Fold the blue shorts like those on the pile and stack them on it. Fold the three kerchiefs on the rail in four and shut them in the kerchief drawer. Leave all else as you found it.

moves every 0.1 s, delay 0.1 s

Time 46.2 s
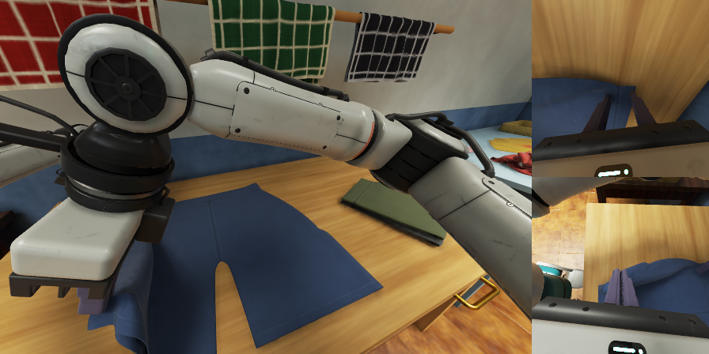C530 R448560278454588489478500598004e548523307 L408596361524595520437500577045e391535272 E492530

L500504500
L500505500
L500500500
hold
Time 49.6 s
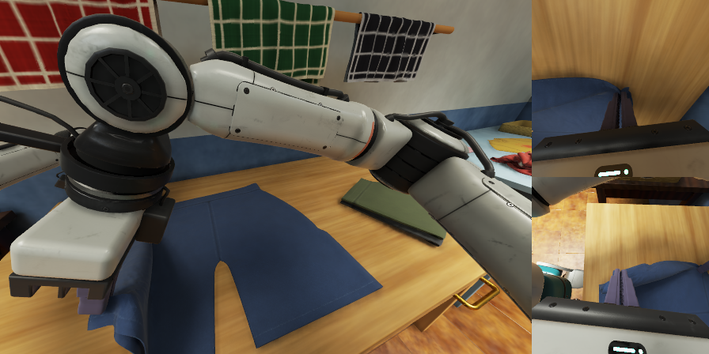C530 R448560278454588490478500598004e547523307 L410597359524595520437499577003e388535271 E492530

hold
L500504498
hold
L500504499
hold
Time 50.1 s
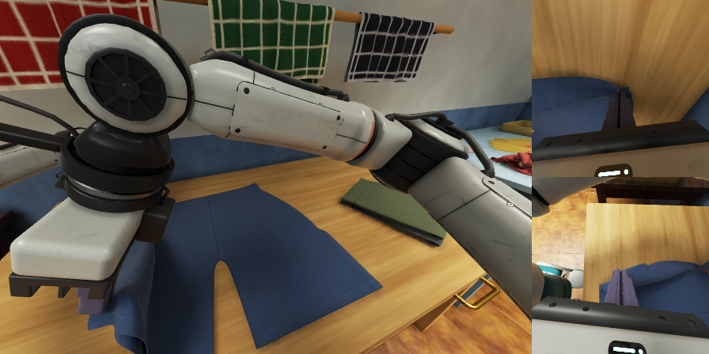C530 R448560278454588490478500598004e547523307 L410597359524595520437499577002e388535270 E492530

hold
L500505499
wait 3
R501496501 L500499499501499501500
R503491502500499501500 L501492499503499503500
R506485504500499502500 L502482499507499506500
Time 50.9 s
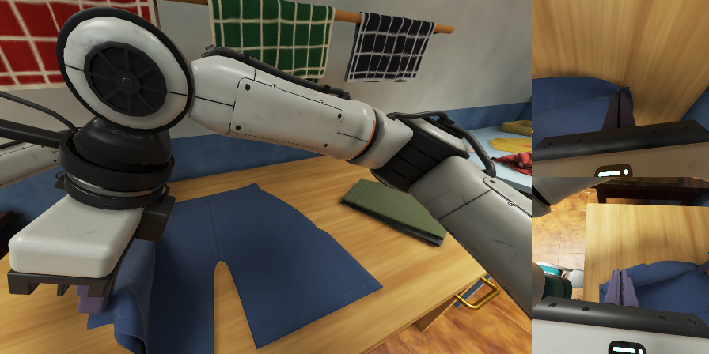C530 R449559278454588489478500597004e548523307 L410596358522595522436498577002e388535269 E492530

R508481505499499502500 L505474499509499507500
R510479506499499502500 L507471499510499508500
R512479507500499502500 L508473500510499508500
R514479508500499503500 L512476502510499508500e497485492
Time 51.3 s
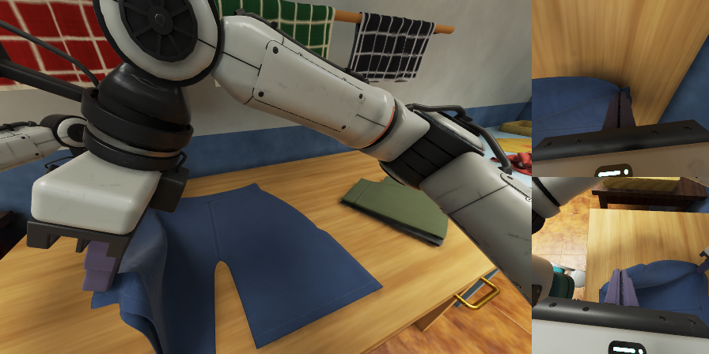C530 R452551281452587488476500597004e551522307 L413585358511593535436480574002e383530264 E492530

R515480507499499503500 L515478504510498508500
R515483507499499502500 L519481507509499508500
R514485508499499501500 L521484508508499507500
R515486508500499501500 L522486509508499506500
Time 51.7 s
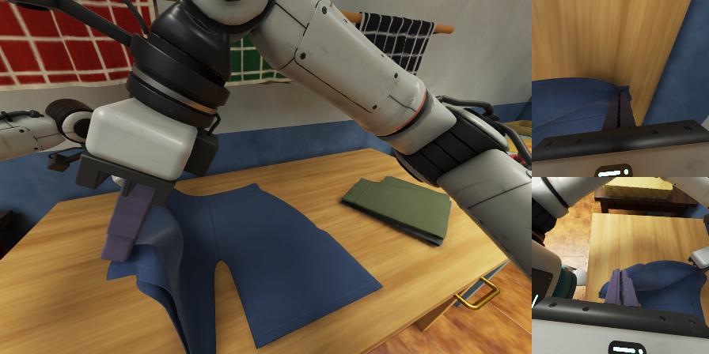C530 R459543284448585486474500597004e558521307 L420576360499588548438462569002e383524262 E492530

R516487508500499502500 L523487510507499506500
R517490507500499502500 L524489510505499504500
R519492508499500502500 L525491509503499502500e517490513
R519492509 L524492509502499501500
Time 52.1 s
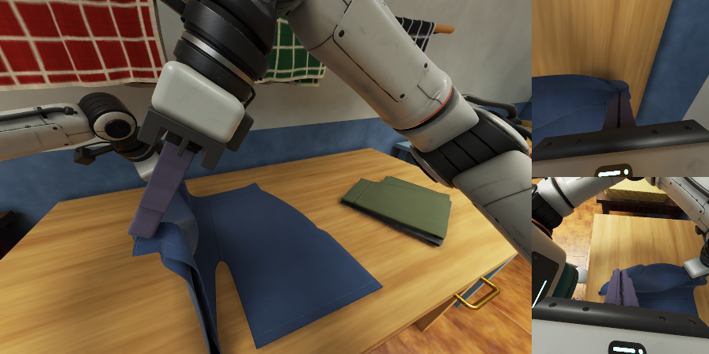C530 R466538288446583485473500596004e564521308 L430571364492583555440452564002e389521267 E492530

R520492508499499501500 L525492510
R521494508499499501500e520504498 L525494510
R522495509500499502500e522504497 L526495510501499500500
R524496509 L526496510
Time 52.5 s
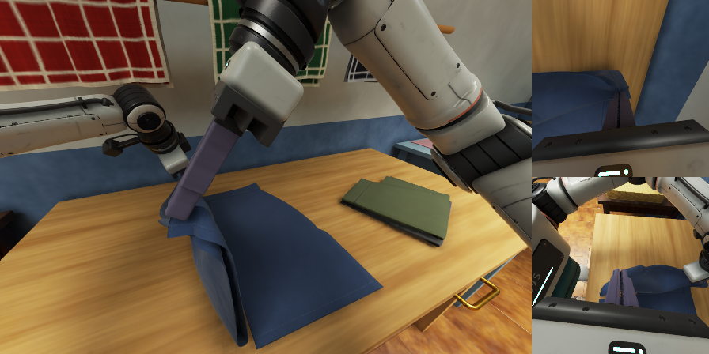C530 R475535292444581484473500596004e572523307 L441568369491583556440451563002e398518273 E492530

R525498509499499501500 L525497510501499500500
R526501509499499501500 L524500510
R526503509500499501500 L523501509500499500500
R526505508500500501500 L521502508e521498509
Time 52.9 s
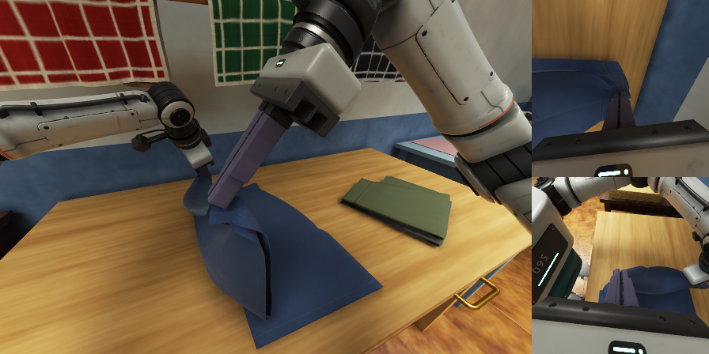C530 R486534296443580483471500596004e582527306 L452567373490582556439451562002e407517279 E492530

R525507508499500501500 L520503508e520498508
R525509508499499501500 L518503508501499500500
R525510508 L517504507
R525510507500499501500 L516504507
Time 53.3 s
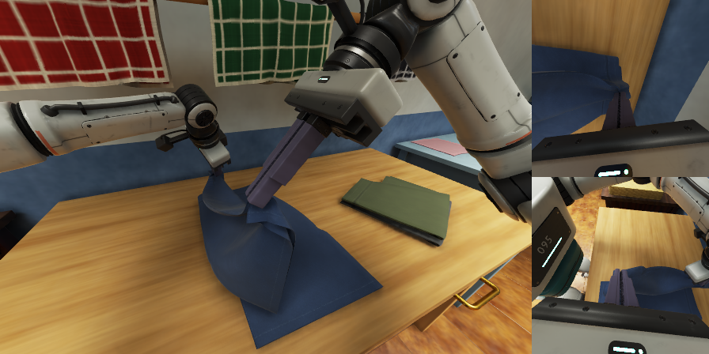C530 R497537300441579482471500596004e592533304 L460569377489582556438451561002e416517283 E492530

R524510507 L516504507
R524511508 L515504506
R524512507499500501500 L514504506501499500500
R524513507e523510485 L513504505
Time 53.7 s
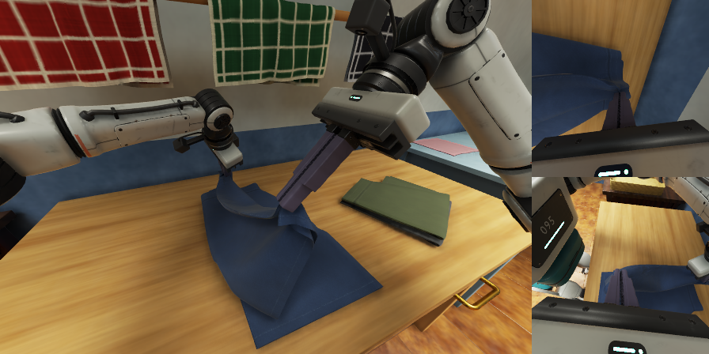C530 R508542303440578481470500595004e601539300 L467571380489582556438450561002e423519286 E492530

R524514507500499501500e522508485 L512505505
R522515507e518512486 L511506505500499500500
R521516506e517514486 L510506505
R521517506499500500500e515511486 L510506504
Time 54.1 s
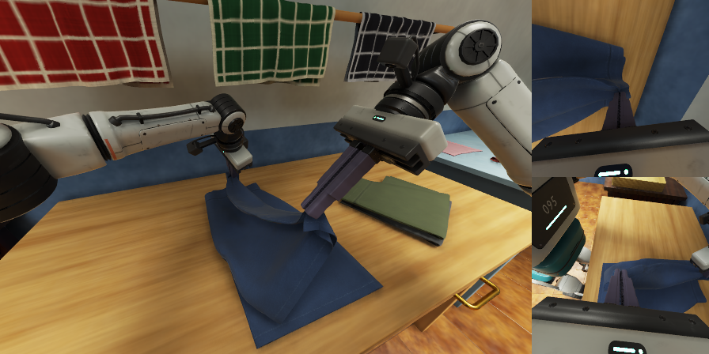C530 R518548306439577481470500595004e610543293 L473573382488582556437450560002e430520288 E492530

R520518506e515510485 L509506504
R520520506500499501500e516509483 L508508504
R519520505 L508508504
R519519505 L508507504501499500500
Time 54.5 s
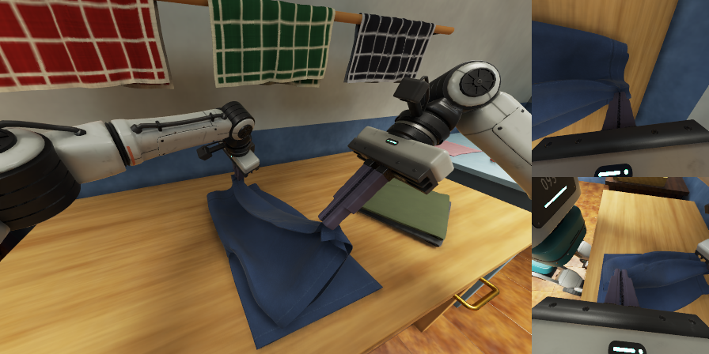C530 R527557309438576480469500595004e617548286 L476577384488582556437450560002e434522289 E492530

R519519505500500500500 L507507503
R519521506 L506508503
R518521505 L506507503
R517521505500500501500 L507507503
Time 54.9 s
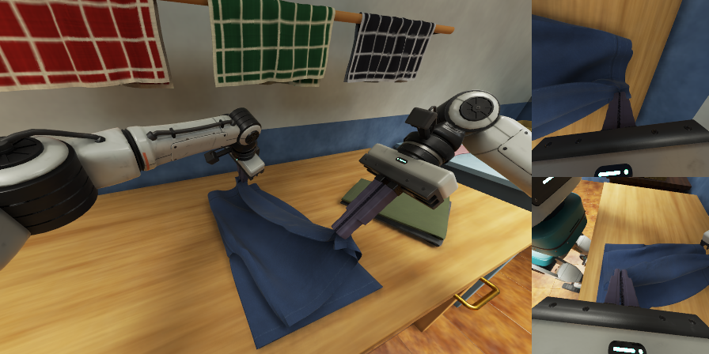C530 R535566311437575479469500595004e623552279 L479580385488582556436450559002e438525290 E492530

R517520505 L506507503500499500500
R514517504 L505506502
R510512503 L503504502
R505506501 L501502501
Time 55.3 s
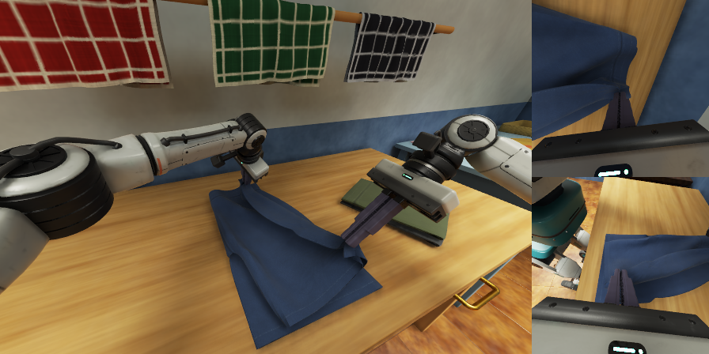C530 R541574313436574479469500595004e627553273 L482583386488582556436450558002e442527291 E492530

hold
hold
R500499500499499500500
hold
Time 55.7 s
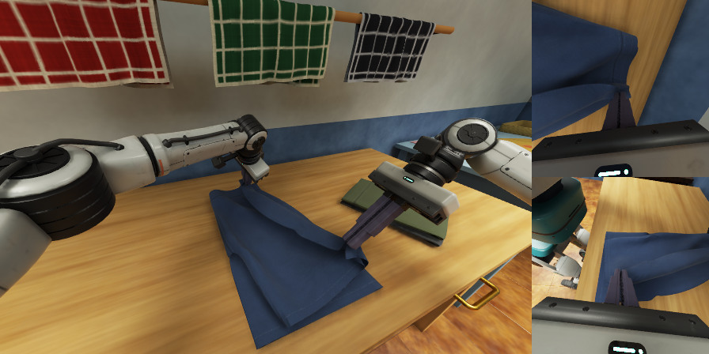C530 R542575314437575479469500595004e627553272 L482583387488582556436450558002e442528291 E492530

R500500500500500500500
hold
hold
R496495499 L500499500
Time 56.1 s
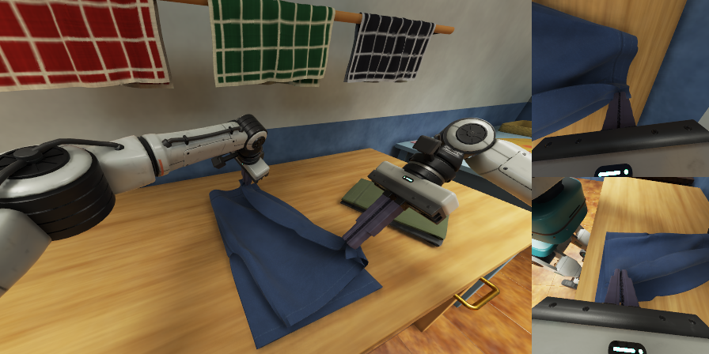C530 R542575314437574479469500595004e627553273 L482583387488582556436450558002e442528291 E492530

R491489497 L499497500
R486483495 L498495499
R482479494 L497494498
R480477493500500501500 L496494498
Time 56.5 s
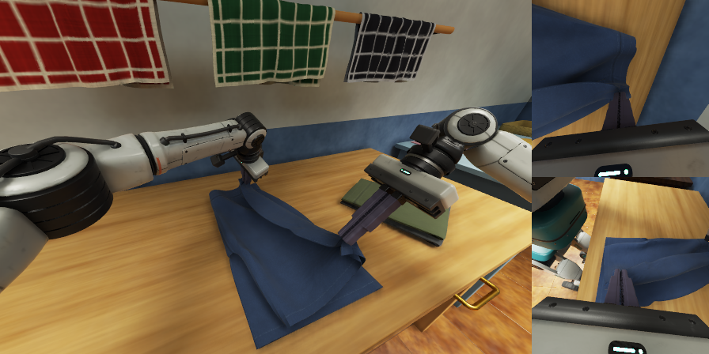C530 R537570312437575479469500595004e625553275 L481582386488582556436450558002e442527291 E492530

R479477493 L496494498
R478478493 L496494498
R478479493 L496494498
R478479493500501500500e487490516 L495495498
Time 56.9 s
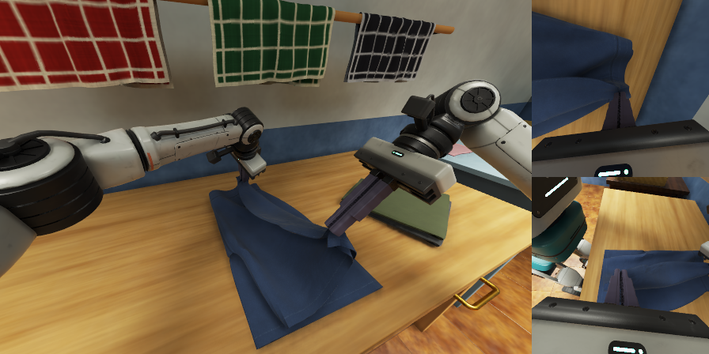C530 R528560309436574479469500595004e620551282 L480579385488582556436450558002e440525290 E492530

R478480493e489489514 L495494498
R477480492 L494494498e494495498
R476481492 L495495497e494493498
R476482492500500501500 L494495497
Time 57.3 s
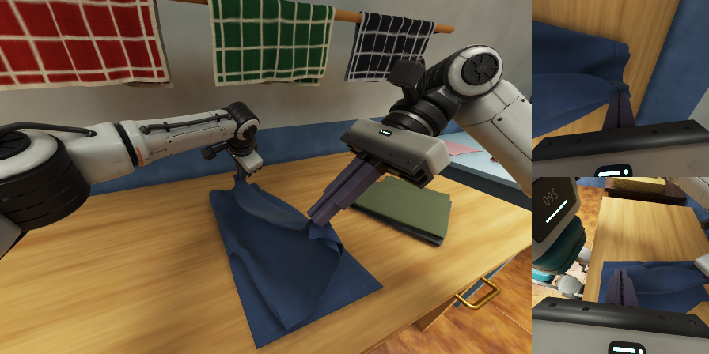C530 R518551305437575480470500595004e614547289 L477576384488582556436450558002e437523290 E492530

R476483492 L493495497
R475483492 L494495497
R474484492 L493495497
R474485491 L492496497
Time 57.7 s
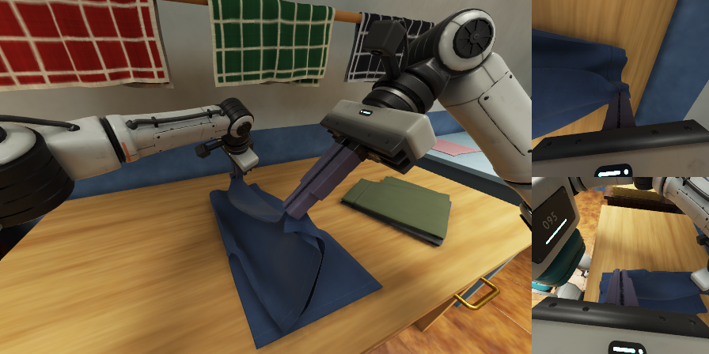C530 R507543302436574480470500595004e606542296 L475574383488582556436450558002e434521289 E492530

R474485491 L492495497
R474486491 L491495496
R474486491 L490496496
R473487490 L490496496
